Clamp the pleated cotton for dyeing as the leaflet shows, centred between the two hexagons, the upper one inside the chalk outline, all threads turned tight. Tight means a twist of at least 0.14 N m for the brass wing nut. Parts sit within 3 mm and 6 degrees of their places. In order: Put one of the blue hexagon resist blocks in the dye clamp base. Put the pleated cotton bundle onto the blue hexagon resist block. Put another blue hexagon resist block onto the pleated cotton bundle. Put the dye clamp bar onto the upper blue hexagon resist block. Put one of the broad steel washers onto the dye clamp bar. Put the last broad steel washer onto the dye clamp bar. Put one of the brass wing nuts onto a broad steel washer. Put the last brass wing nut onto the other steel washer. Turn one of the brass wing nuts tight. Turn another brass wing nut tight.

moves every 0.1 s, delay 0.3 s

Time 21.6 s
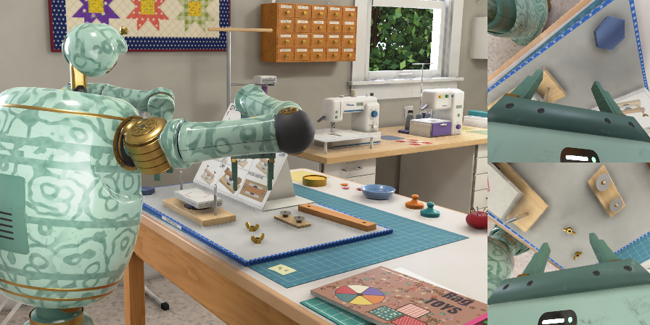C511 R508589626500600500600500504076e526541556 L440597698500600500517500599094e371538721

L477503528500482500500
L478504527501482500500
L481507523501483500500
L486512516500485501500
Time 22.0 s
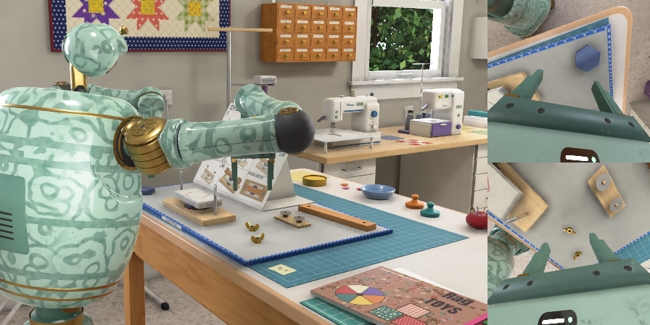C511 R508589626500600500600500504076e526541556 L430598710501600500489500599094e358540724

L492512510500490501500
L497506504
hold
hold
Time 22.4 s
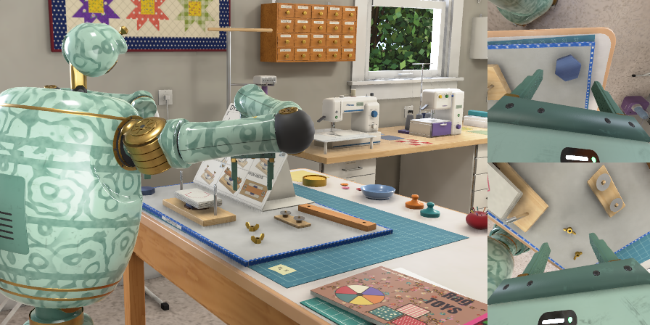C511 R508589626500600500600500504076e526541556 L424602718500600500468500595094e352543724

R499499499 L500500499
R499496499e498487499 L500501499e500501500
R499492500e495476497 Le500499498
R500488500e494471497 L499500500e500496497
R499486499e493468498 Le500494497
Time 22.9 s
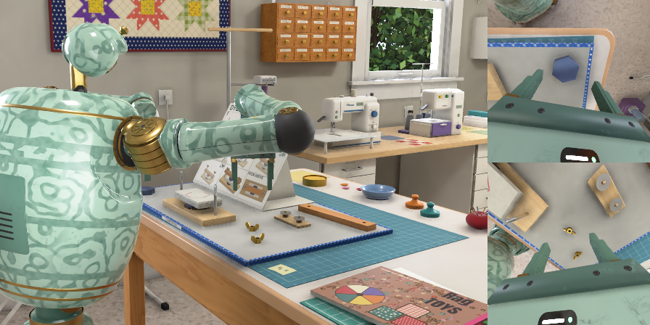C511 R508589626500600500600500504076e525539555 L424602718500600500468500595094e352543724

R499484499e492464498 L500501500e500493496
R500481500e491460498 Le500491495
R500480500e490458499 Le500490495
R499480499e489458500 Le500491495
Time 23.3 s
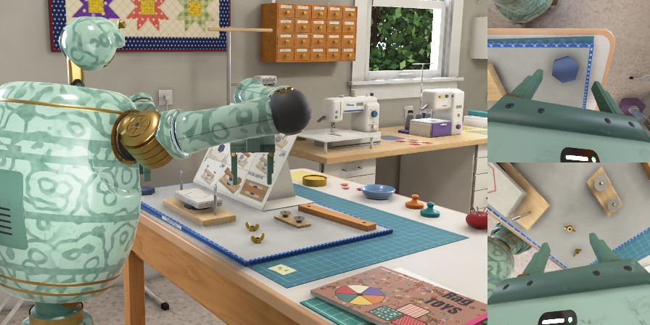C511 R507583625500600500600500504076e523525554 L424603718500600500468500595094e352541723

R500479500e489458501 Le500491495
R500479500e489458502 Le501490495
R499481499e489460503 Le501490495
R500483500e489463503 Le501490495
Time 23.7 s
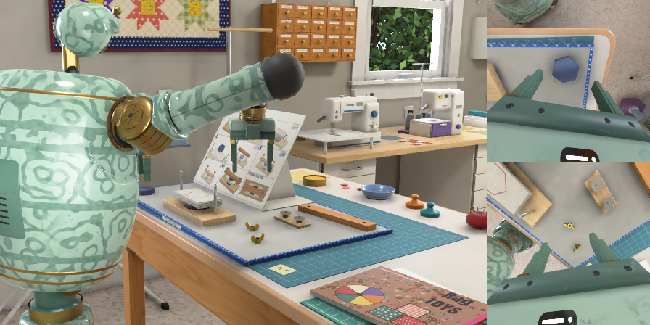C511 R507574625501600500600499504076e518506555 L424603718500600500468500595094e352536721

R500485500e490467504 L499499500e500492496
R500488500e491472504 Le500494497
R500491500e492478504 L500498499
R500494500500500501500e492483504
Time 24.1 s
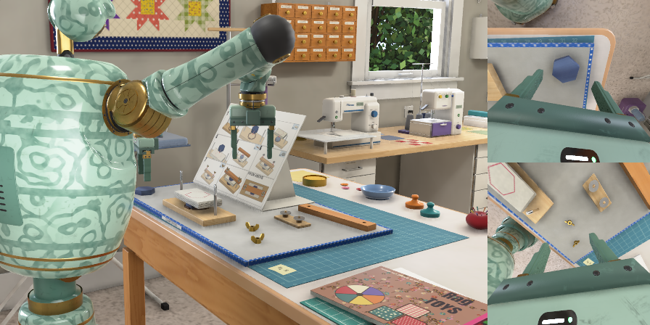C511 R508567625501600500600499504076e513490556 L424603718500600500468500595094e353532719

Re494489503 L500499500
hold
hold
hold
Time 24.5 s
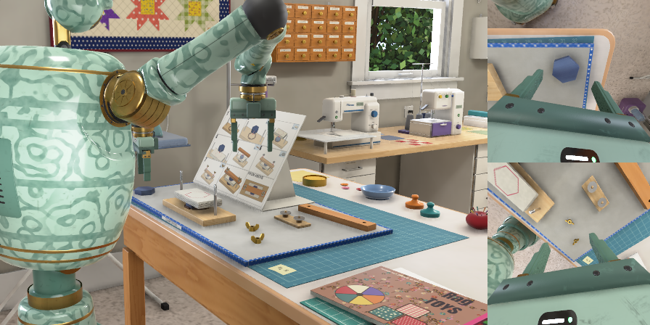C511 R508564626500600500600500504076e510482558 L424602718500600500468500595094e353531718

hold
R502498499
R508497498501501499500
R517494496503503498500
R526492493504504498500
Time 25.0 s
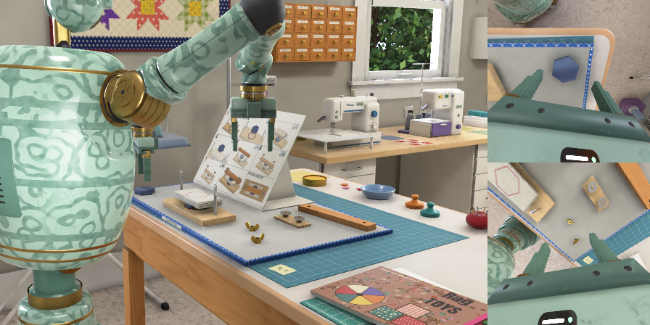C511 R508563626500600500600500504076e510482558 L424602718500600500468500595094e353531718

R533491489505504498500e499509477
R538491486506505498500e499512473
R542492482506506498500e500518470
R545495477506505498500e501525469
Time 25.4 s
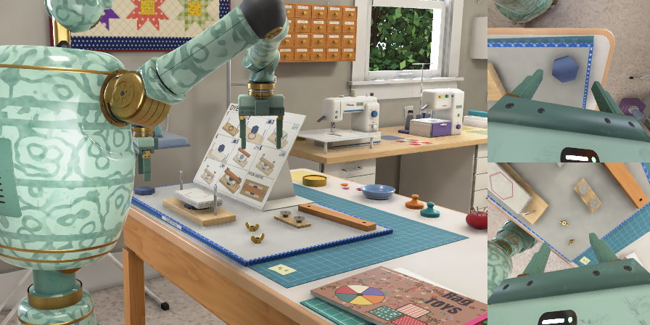C511 R517561623502600505600498500076e510486550 L424602718500600500468500595094e353531718

R546501474506504499500e501531470
R543508473506504500500e502536474
R540516474506503501500e504541479
R535523479505500502500e506544486
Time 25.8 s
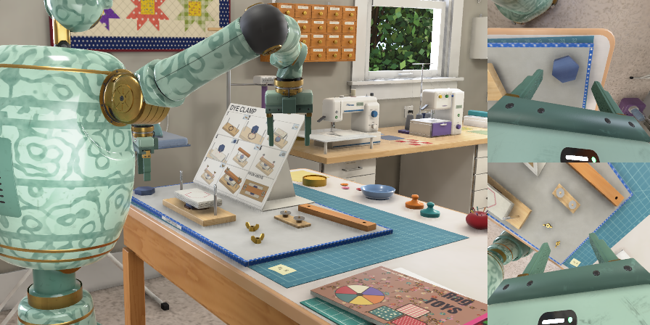C511 R535558615505599514600496492076e510496537 L424602718500600500468500595094e353531718

R529531485503497503500e509547496
R522537494502494504500e511548505
R516539504502491504500
R511538514500487503500e513542522
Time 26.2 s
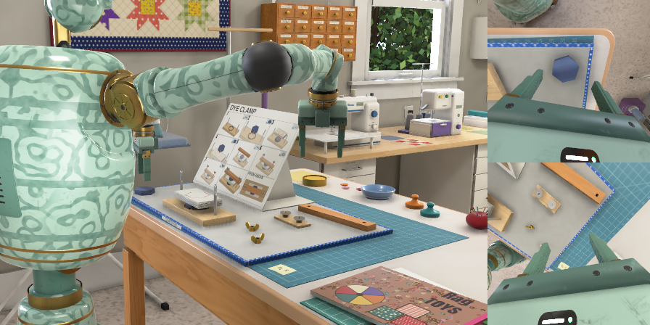C511 R552566604502597523599501490076e513516530 L424602718500600500468500595094e353531718

R507536523499485502500e513536530
R504530533498482500500e514530539
R502524536496481498500e513522543
R501515536496481497500e511513543
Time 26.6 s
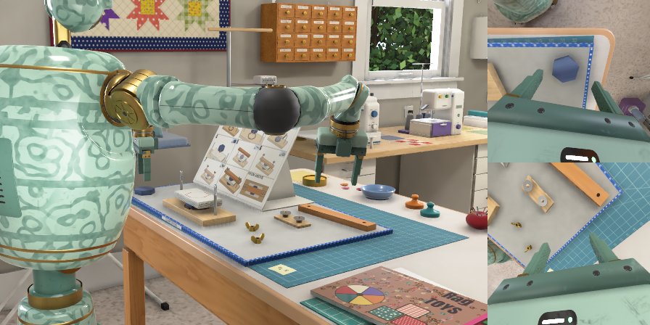C511 R558582607492597525600507505076e518533539 L424602718500600500468500595094e353531718

R501507536495481495500e509505543
R502500534494481494500e507500543
R503495531494483493500e505494539
R504491527495485493500e503491533
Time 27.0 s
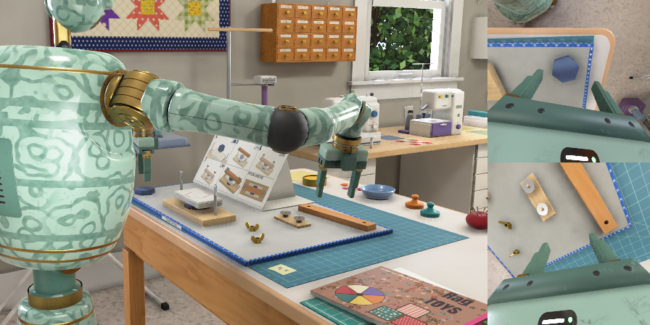C511 R559592622487598516594507532076e523540558 L424602718500600500468500595094e353531718

R505488523495487493500e501491529
R504488518496490493500e502490525
R503490513497493495500e500491516
R502492508498495496500e500494511
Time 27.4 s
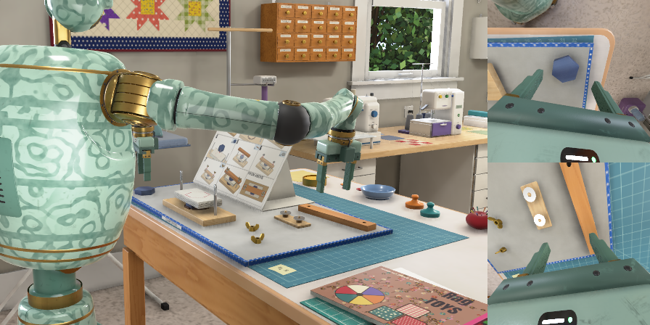C511 R561590635493600505584503554076e525537573 L424602718500600500468500595094e353531718

R502495504e500497506
R501498501499499499500
hold
hold
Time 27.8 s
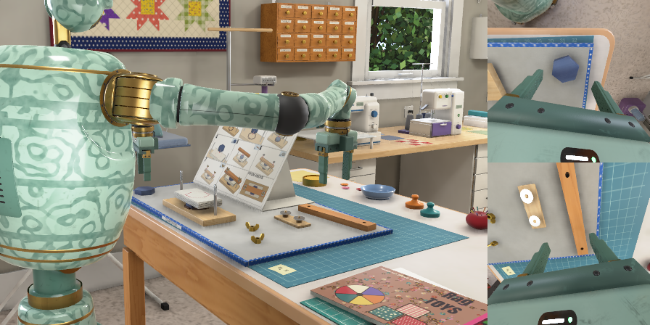C511 R562586640500600500578500562076e525534579 L424602718500600500468500595094e353531718

hold
R501509502501500500480 L500507496500499500482
R503519506 L501515493
R505527509 L501519494
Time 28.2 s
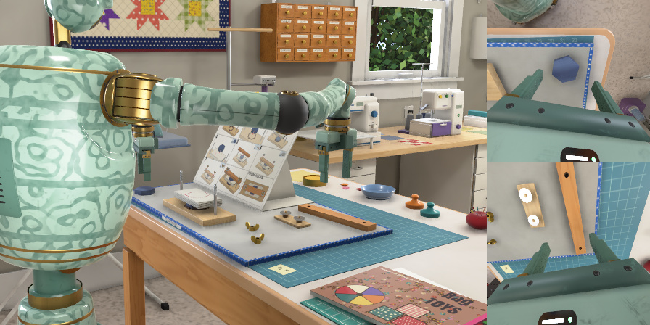C511 R563586640500600500578500563076e525534579 L424602718500600500468500595094e353531718

R507530509 L501519497
R505526507 L500516499
R503519504 L499512499
R501510502 L499506500
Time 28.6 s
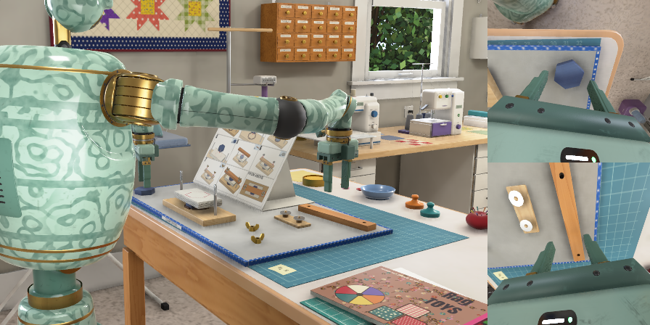C511 R565597643500600500578500563056e524539584 L424610716500600500467500594076e354535718

L500502500
hold
hold
L499499499500500500468
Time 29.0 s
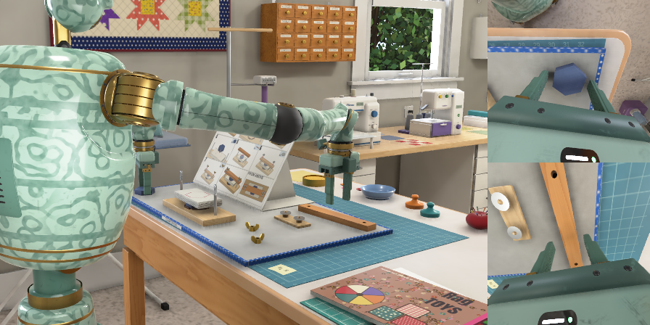C511 R566602645500600500578500563056e523541587 L424613716500600500467500594076e355537717

hold
hold
hold
L500498500
L500489499
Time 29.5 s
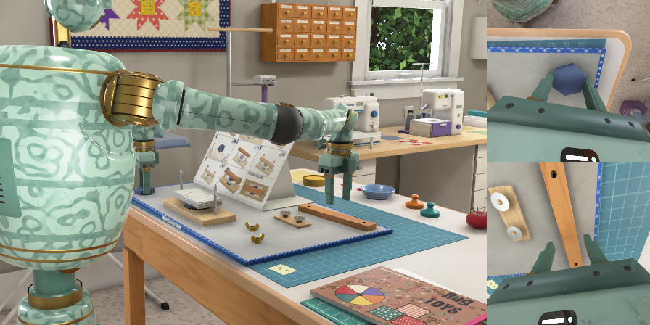C511 R566602645500600500578500563056e523541587 L424613716500600500467500594055e355537717

L501479495500499499500
L506476481500495499500
L511479466500490500500
L516483458500488501500
L519486455500487500500
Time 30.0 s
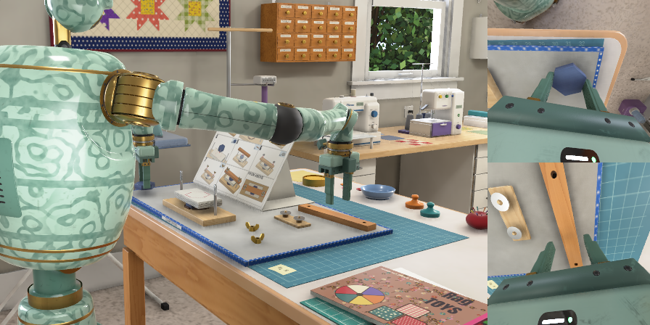C511 R566602645500600500578500563056e523541587 L425606713501600500464500593055e354534718

L520488454499487500500
L521490454499487500500
L523491456499487499500
L525491456500486499500
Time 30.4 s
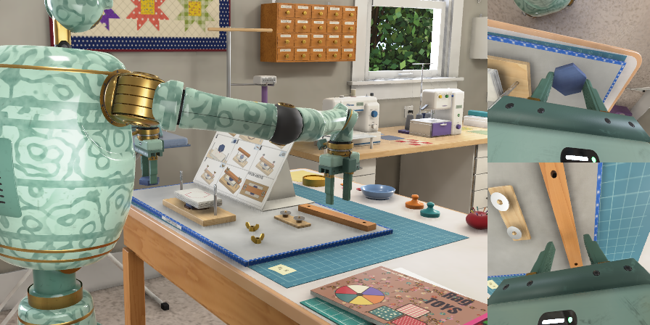C511 R566602645500600500578500563056e523541587 L433600694500600501447500585055e365533716

L528491458500486500500
L530492460500487500500
L534493463499487499500
L537494467499487499500
